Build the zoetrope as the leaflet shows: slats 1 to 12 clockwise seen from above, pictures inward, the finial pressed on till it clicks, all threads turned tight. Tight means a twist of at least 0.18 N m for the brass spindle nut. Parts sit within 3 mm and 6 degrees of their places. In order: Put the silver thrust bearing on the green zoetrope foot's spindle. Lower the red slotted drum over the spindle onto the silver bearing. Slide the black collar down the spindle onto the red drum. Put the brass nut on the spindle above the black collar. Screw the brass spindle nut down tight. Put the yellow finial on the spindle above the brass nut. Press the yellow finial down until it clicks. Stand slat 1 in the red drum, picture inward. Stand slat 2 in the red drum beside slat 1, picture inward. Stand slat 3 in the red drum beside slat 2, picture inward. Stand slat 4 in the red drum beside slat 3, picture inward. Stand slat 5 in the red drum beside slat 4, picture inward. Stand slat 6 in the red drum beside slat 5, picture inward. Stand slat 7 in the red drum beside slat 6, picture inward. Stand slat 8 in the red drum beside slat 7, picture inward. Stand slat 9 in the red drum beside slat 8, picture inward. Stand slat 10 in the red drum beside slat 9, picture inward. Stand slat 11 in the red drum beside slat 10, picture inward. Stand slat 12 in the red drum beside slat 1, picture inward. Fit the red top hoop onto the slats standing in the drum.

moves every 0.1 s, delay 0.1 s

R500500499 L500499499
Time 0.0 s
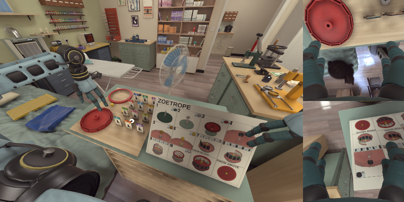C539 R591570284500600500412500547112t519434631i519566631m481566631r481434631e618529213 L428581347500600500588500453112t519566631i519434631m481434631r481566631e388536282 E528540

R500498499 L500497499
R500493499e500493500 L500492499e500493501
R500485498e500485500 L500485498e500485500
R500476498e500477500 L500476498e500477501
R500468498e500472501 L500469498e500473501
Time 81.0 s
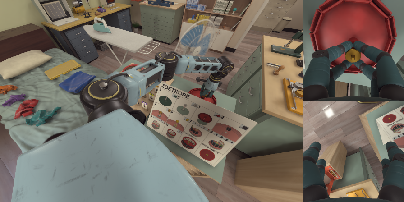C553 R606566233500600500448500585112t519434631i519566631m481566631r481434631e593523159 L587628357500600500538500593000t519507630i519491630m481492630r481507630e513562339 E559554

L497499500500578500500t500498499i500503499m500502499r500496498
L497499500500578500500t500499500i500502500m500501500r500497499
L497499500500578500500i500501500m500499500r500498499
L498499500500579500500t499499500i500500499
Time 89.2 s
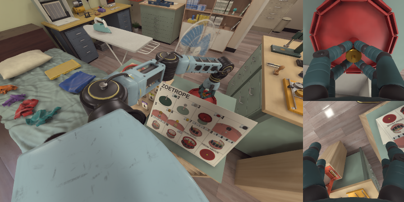C553 R606566233500600500448500585112t519434631i519566631m481566631r481434631e593523159 L587629357499600500590500456001t519508631i519491631m481492630r481508631e514561339 E559554

L499500500500578499500t499500500
L499499500500578500500
L499499500500578500500
L498499500500578500500
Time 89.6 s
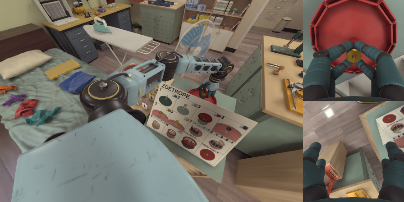C553 R606566233500600500448500585112t519434631i519566631m481566631r481434631e593523159 L587629357500600500528500404001t519508631i519491631m481492630r481509631e513561339 E559554

L498500500500578500500
L498500500500578500500
L498499500500577500500
L498499500499576500500
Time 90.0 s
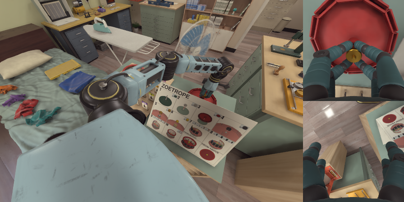C553 R606566233500600500448500585112t519434631i519566631m481566631r481434631e593523159 L587629357500600500440500420001t519508631i519491631m481491630r481509631e513561339 E559554

L498499500499559500500t500501500i500499500m500498501r500500499
L498499500500538500500t500504500i500496500m500496501r500504500
Lt500507500i500494500m500493500r500507500
Lt499507500i500494500r500507500
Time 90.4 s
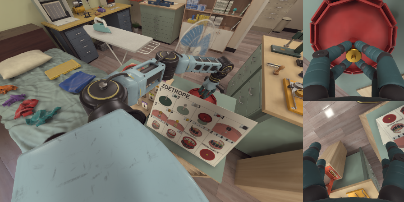C553 R606566233500600500448500585112t519434631i519566631m481566631r481434631e593523159 L587629357500600500409500458006t519510631i519489631m481489631r481510631e513561339 E559554

Lt499506500m500495500
Lt500503500i500498500m500498500r500502500
Lt500501500
Lt500499500
L499500499500499500500
L499500499500482500500
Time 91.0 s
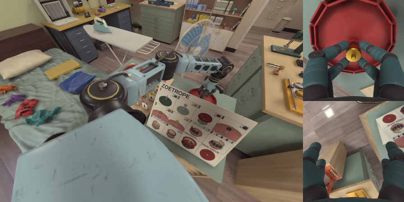C553 R606566233500600500448500585112t519434631i519566631m481566631r481434631e593523159 L587629357500600500408500461017t519517631i519484631m481484631r481516631e513561339 E559554

L499500499500459500500
L499499499500439500500
L499499499500429500500
L498499499500425500500
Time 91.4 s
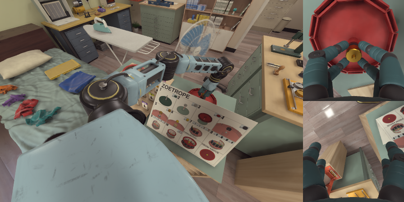C553 R606566233500600500448500585112t519434631i519566631m481566631r481434631e593523159 L587629357500600500424500435016t518516631i519484631m481484631r481516631e514561339 E559554

L498499499500423500500
L498499500500422500500
L499499500500422500500
L499499500501422500500
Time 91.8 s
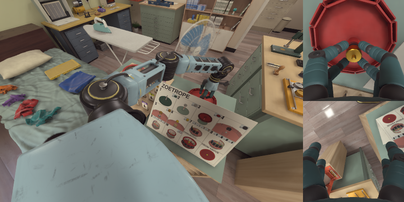C553 R606566233500600500448500585112t519434631i519566631m481566631r481434631e593523159 L587629357500600500495500400016t518516631i519484631m481484631r481516631e514561339 E559554

L499499499501422500500
L499499499501423500500
L499499499501423499500
L498499499500423499500
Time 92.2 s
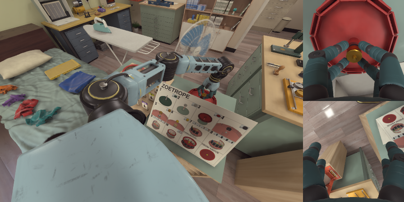C553 R606566233500600500448500585112t519434631i519566631m481566631r481434631e593523159 L587629357499600500570500428016t518516631i519484631m481484631r481516631e514562339 E559554

L498499499500422500500
L498500499500422500500
L499500500500422500500
L499500499500422500500
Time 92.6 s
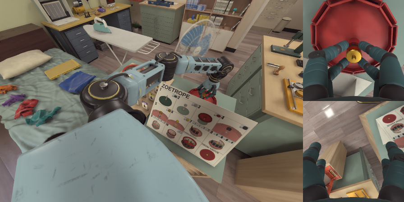C553 R606566233500600500448500585112t519434631i519566631m481566631r481434631e593523159 L587629357500600500599500512016t518516631i519484631m481484631r481516631e513562339 E559554

L499499499500422500500
L498499499500422500500
L498499500500423500500
L498499500500423500500
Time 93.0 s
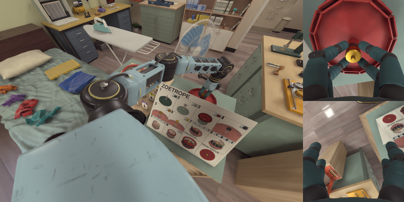C553 R606566233500600500448500585112t519434631i519566631m481566631r481434631e593523159 L587629357500600500558500581016t518516631i519484631m481484631r481516631e513563339 E559554

L499499500500423500500e504497498
L499499499500422500500
L499499499500422500500
L499499499500422500500
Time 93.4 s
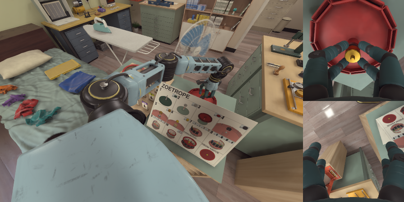C553 R606566233500600500448500585112t519434631i519566631m481566631r481434631e593523159 L587629357500600500491500600016t518516631i519484631m481484631r481516631e513562339 E559554

L498499499500422500500t500497500i500504500m500503500r500497500
L498500499500422500500t500495500i500505500m500504500r500496500
L498500499500424500500i500505500m500504500r500496500
L499500500500441500500t500496500i500504500m500504500r500496500
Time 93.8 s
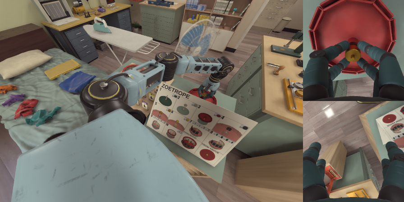C553 R606566233500600500448500585112t519434631i519566631m481566631r481434631e593523159 L587629357500600500420500560011t518514631i519486631m481486631r481514631e513562339 E559554

L499499500500463500500t500496498i500508497m500507497r500493497
Lt500487494i500520490m500519491r500481491
Lt500482491i500527485m500526486r500475486
Lt500486493i500522487m500521489r500480489
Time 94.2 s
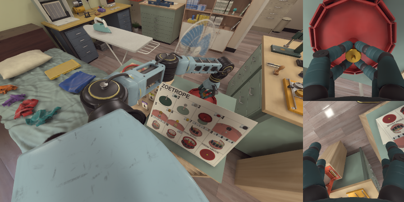C553 R606566233500600500448500585112t519434631i519566631m481566631r481434631e593523159 L587629357499600500401499514000t519508629i519493630m481493629r481507629e514562339 E559554

Lt500490495i500518490m500516492r500485492
L497498500500502499500t499493497i500513493m500510495r500489495
L497498500500519499500t499495498i500510495m500508496r500492496
L497498500500541500500t499496499i500509496m500506497r500493497
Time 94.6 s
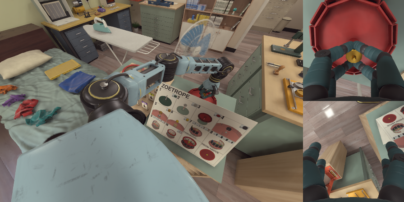C553 R606566233500600500448500585112t519434631i519566631m481566631r481434631e592523159 L587629357500600500401500513000t520505629i519495629m481496628r481504628e513563339 E559554

L498498500500561500500t499497499i500507497m500505498r500495498
L498498500500572500500t499498500i500506498m500503499r500496499
L498498500500577500500t499499500i500504498m500502499r500498499
L498499500500578500500t499500500i500503499m500501500r500499500
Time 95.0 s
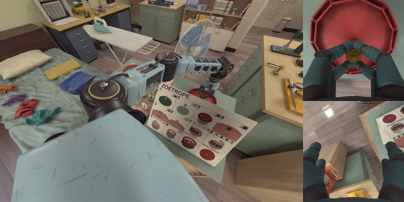C553 R606566233500600500448500585112t519434631i519566631m481566631r481434631e593523159 L587629357500600500419500558000t520506629i519494630m481495629r481505629e513562339 E559554

L498499500500578500500t499501500i500502499m500500501r500499500
L498499500500577500500i500501499m500499500r500501500
L498499500500577500500t499501501r500501501
L498499500500577500500t499501501i500501500m500499501r500501501
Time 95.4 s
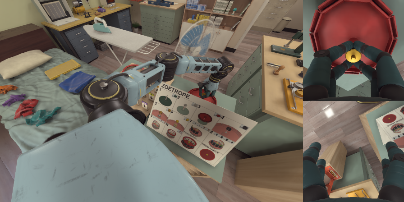C553 R606566233500600500448500585112t519434631i519566631m481566631r481434631e593523159 L587629357500600500488500599000t519507630i519492631m481494630r481506630e513562339 E559554

L498499500500578499500m500499501r500501501
L498499500500578499500t500501500i500501500m500499501
L498499500500578499500r500501500
L498499500500578500500i500502499
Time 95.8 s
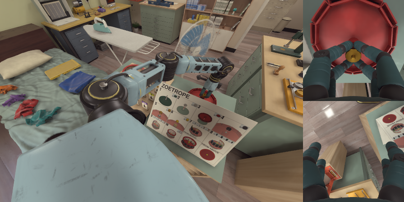C553 R606566233500600500448500585112t519434631i519566631m481566631r481434631e593523159 L587629357500600500564500577000t519508631i519491631m481493630r481508631e513562339 E559554

L498499501500578500500m500499500
L498499501500578500500i500502500
L498499501500577499500
L499499500500577499500
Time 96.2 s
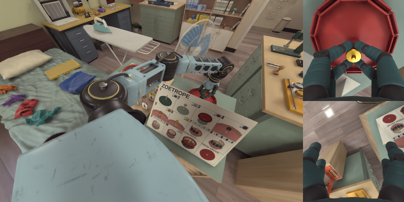C553 R606566233500600500448500585112t519434631i519566631m481566631r481434631e593523159 L587629357499600500600501505001t519508630i519491631m481492631r481509631e514561339 E559554

L499499500500577499500
L499499500500578500500
L499499500500578500500
L499499500500578500500
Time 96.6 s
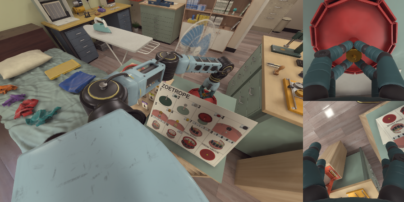C553 R606566233500600500448500585112t519434631i519566631m481566631r481434631e593523159 L587629357500600500572500431001t519508630i519492631m481492631r481509631e514561339 E559554

L499499500500578500500
L498499500500578499500
L498499499499577500500
L498499499499577500500
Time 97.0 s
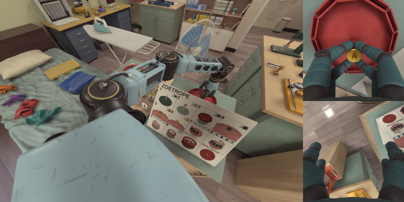C553 R606566233500600500448500585112t519434631i519566631m481566631r481434631e593523159 L587629357500600500498500400001t519509631i519492631m481492631r481510631e514561339 E559554

L498499499500577500500
L498499499500576500500
L498499500500560500500t499501500i500500499m500498500r500501500
L498499500500538500500t499504500i500496499m500495500r500503500
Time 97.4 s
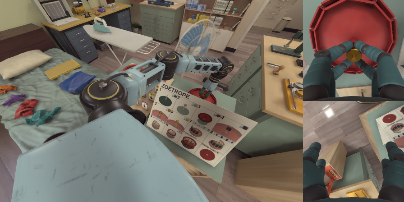C553 R606566233500600500448500585112t519434631i519566631m481566631r481434631e593523159 L587629357500600500426500433001t519509631i519491632m481492631r481510631e513561339 E559554

Lt499507500i500494499m500493500r500506500
L498499500500507500500t500507501i500494500r500506500
Lt500505500i500495500m500495500r500504500
Lt500502500m500498500
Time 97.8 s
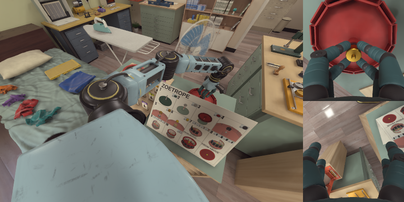C553 R606566233500600500448500585112t519434631i519566631m481566631r481434631e593523159 L587629357500600500408500461012t519515631i519486631m481486631r481514631e513561339 E559554

Li500499500
hold
hold
hold
L499500499500477500500
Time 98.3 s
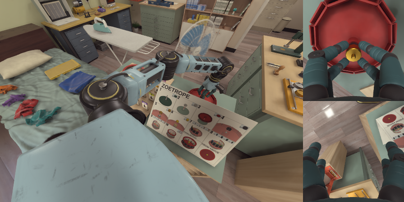C553 R606566233500600500448500585112t519434631i519566631m481566631r481434631e593523159 L587629357500600500408500461016t519517631i519484631m481484631r481516631e513561339 E559554

L499500499500454500500
L499500499500435500500
L498499499500427500500
L498499499500424500500
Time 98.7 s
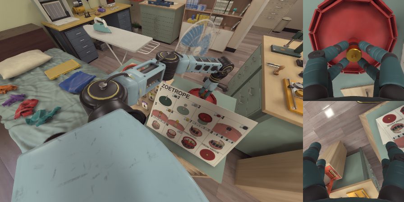C553 R606566233500600500448500585112t519434631i519566631m481566631r481434631e593523159 L587629357500600500434500425016t519517631i519484631m481484631r481516631e514561339 E559554

L498499500500423500500
L499499500501422500500
L499499500501422500500
L499499499501422500500
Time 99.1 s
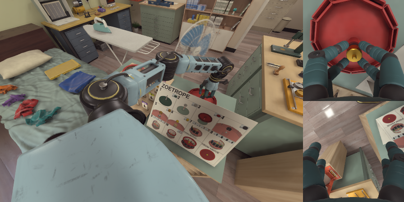C553 R606566233500600500448500585112t519434631i519566631m481566631r481434631e593523159 L587629357500600500509500400016t519517631i519484631m481484631r481516631e514561339 E559554

L499499499500423499500
L499499499500423499500
L498499499500423500500
L498499499500422500500
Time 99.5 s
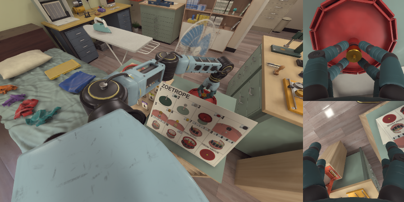C553 R606566233500600500448500585112t519434631i519566631m481566631r481434631e593523159 L587629357500600500579500439016t519517631i519484631m481484631r481516631e513562339 E559554

L498499499500422500500
L499500500500422500500
L499500500500422500500
L499500499500422500500
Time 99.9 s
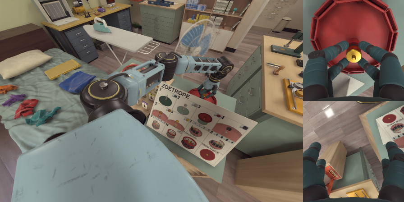C553 R606566233500600500448500585112t519434631i519566631m481566631r481434631e593523159 L587629357500600500599500517016t519517631i519484631m481484631r481516631e513562339 E559554

L499499499500422500500
L498499499500423500500
L498499499500423500500
L498499499500423501500
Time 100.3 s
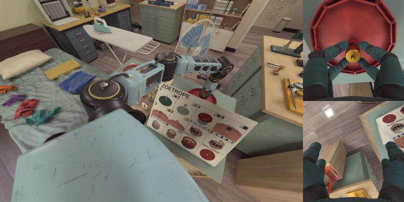C553 R606566233500600500448500585112t519434631i519566631m481566631r481434631e593523159 L587629357500600500555500584016t519517631i519484631m481484631r481516631e513562339 E559554

L499499500500422501500
L499499500500422500500e504499497
L499499499500422500500
L499499499500422500500
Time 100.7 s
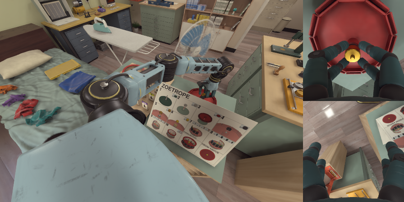C553 R606566233500600500448500585112t519434631i519566631m481566631r481434631e593524159 L587629357500600500476500597016t519517631i519484631m481484631r481516631e513563338 E559554

L498500499500422500500t500496500i500505500m500504500r500495500
L498500499500422500500
L498499499500426500500t500496500i500505500m500504500r500495500
L499499500500445500500t500496500i500504500m500504500r500497500
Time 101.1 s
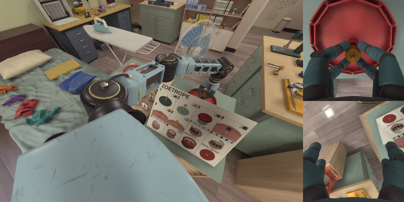C553 R606566233500600500448500585112t519434631i519566631m481566631r481434631e593524159 L587629357500600500412500548010t519513631i519487631m481487631r481512631e513563338 E559554

L499499500t500495498i500509496m500508497r500491496
Lt500486494i500522489m500521490r500478489
Lt500482490i500529482m500528483r500472482
Lt500485492i500524485m500523486r500477486
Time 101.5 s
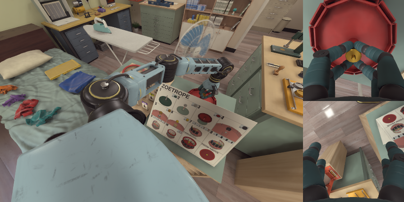C553 R606566233500600500448500585112t519434631i519566631m481566631r481434631e593524159 L587630357499600500401499513000t519507629i519493629m481495628r481504628e514564338 E559554

Lt499489495i500520489m500516491r500483491
L497497500500504499500t499493497i500516492m500512494r500487493
L497497500500523499500i500514493m500510495r500488494
L498498500500545499500t499495498i500513494m500509496r500490495
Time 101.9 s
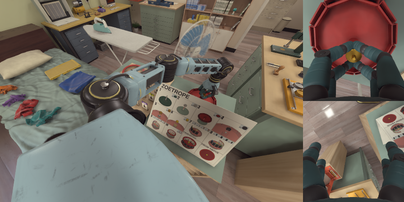C553 R606566233500600500448500585112t519434631i519566631m481566631r481434631e593524159 L587630357500600500401500514000t520505628i519494630m481497628r481503628e513564338 E559554

L498498500500563500500t499496499i500511495m500507497r500493497
L498498500500572500500t499497500i500509496m500505498r500495498
L498498500500576500500t499498500i500507497m500503499r500496499
L498498500500578500500t499499500i500505498m500502500r500499499
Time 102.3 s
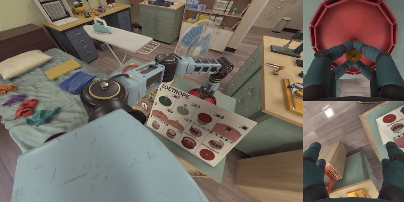C553 R606566233500600500448500585112t519434631i519566631m481566631r481434631e593524159 L587630357500600500427500569000t520505629i519493630m481496629r481504629e513563339 E559554

L498498500500578500500t499500500i500503498m500501500r500500499
L498499500500578500500t499501500i500503499m500499500r500501500
L498499500500578500500t499502501i500502499m500498501r500502501
L497499500500578500500i500502499
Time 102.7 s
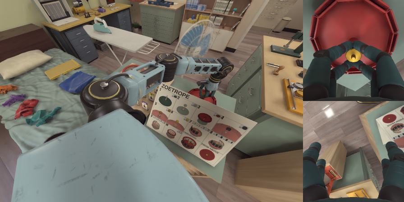C553 R606566233500600500448500585112t519434631i519566631m481566631r481434631e593524159 L587629357500600500501500600000t520506630i519491631m481495629r481505629e513563338 E559554

L497499500500578500500t499502501i500501500m500498501r500502501
L498499501500578500500m500498501r500502501
L498499501500578499500
L498499501500578499500
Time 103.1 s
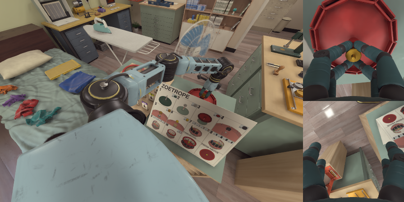C553 R606566233500600500448500585112t519434631i519566631m481566631r481434631e593524159 L587629357499600500574501567001t519508631i519491631m481494630r481506630e513562339 E559554

L497499500500578499500i500501499m500498500r500502500
L498499501500578500500
L498499501500577500500
L498499501500577500500m500498501
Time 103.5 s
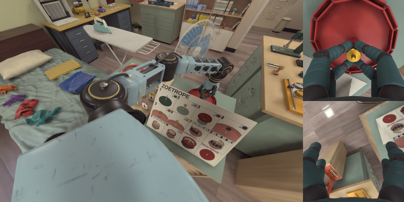C553 R606566233500600500448500585112t519434631i519566631m481566631r481434631e593524159 L587629357500600500600500492002t519509631i519490631m481493630r481508630e513562339 E559554

L498499501500578499500
L498499501500578499500
L499499500500578499500
L499499500500577500500i500503500r500497500
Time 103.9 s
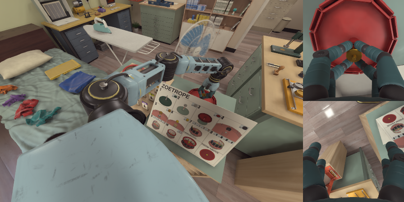C553 R606566233500600500448500585112t519434631i519566631m481566631r481434631e593524159 L587629357500600500562500421002t519509631i519491631m481492631r481510631e513562339 E559554

L499499500500577500500
L498499500500578500500i500502500
L498499499500578500500
L498499499500578500500
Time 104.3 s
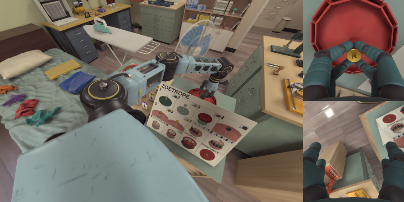C553 R606566233500600500448500585112t519434631i519566631m481566631r481434631e593524159 L587629357500600500485500401001t519509631i519491631m481492631r481509631e513562339 E559554

L498499499500577500500
L498499500500574500500
L498499500500555500500
hold
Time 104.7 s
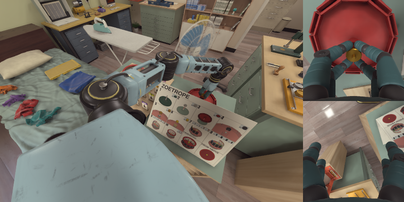C553 R606566233500600500448500585112t519434631i519566631m481566631r481434631e593524159 L587629357500600500418500442002t519509631i519491631m481491631r481509631e513561339 E559554

hold
hold
hold
hold
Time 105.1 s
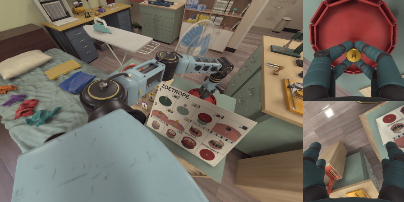C553 R606566233500600500448500585112t519434631i519566631m481566631r481434631e593524159 L587629357500600500409500459002t519509631i519491632m481491631r481509631e513561339 E559554

L498499500500478500500
L498499500500456500500i500501500r500499500
L498499500500437500500t500501500i500499500m500499500r500501500
L498499500500429500500t500503500i500496500m500497500r500504500
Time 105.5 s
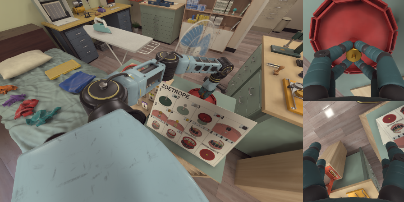C553 R606566233500600500448500585112t519434631i519566631m481566631r481434631e593524159 L587629357500600500421500439002t519509631i519491632m481491631r481508631e513561339 E559554

L498499500500426500500t500505500i500494500m500495500r500506500
L498499500500426500500t500517499i500482499m500484499r500519499
L498499499500426499500t499517500i500479499m500484500r500522499
L499499499500426499500t499511500i500487499m500488500r500514499
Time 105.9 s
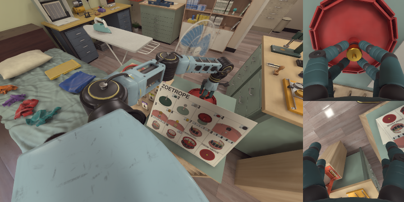C553 R606566233500600500448500585112t519434631i519566631m481566631r481434631e593524159 L587629357499600500486500401024t519521631i519480631m481481631r481519631e514562339 E559554

L499499499501425500500i500496500r500504500
L499499499500425500500
L499499499500425500500
L499499499500426500500i500501500
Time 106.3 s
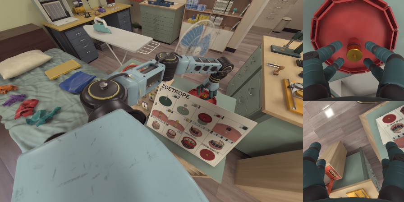C553 R606566233500600500448500585112t519434631i519566631m481566631r481434631e593524159 L587629357500600500561500420039t518528631i519472631m481473631r481528631e513562339 E559554

L499500499500426500500
L498500499500426500500
L498500499500426500500
L498499500500426500500
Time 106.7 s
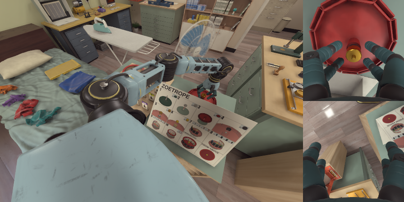C553 R606566233500600500448500585112t519434631i519566631m481566631r481434631e593524159 L587629357500600500599500487039t518528631i519472631m481473631r481527631e513562339 E559554

L499499500500426500500
L499499500500426500500
L499499499500425501500e504499497
L499499499500425501500
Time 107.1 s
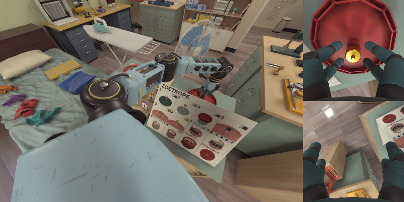C553 R606566233500600500448500585112t519434631i519566631m481566631r481434631e593524159 L587629357500600500579500561039t518528631i519472631m481473631r481527631e513563339 E559554

L499499499500425500500
L499499499500426500500
L498499499500426500500
L498499499500426500500
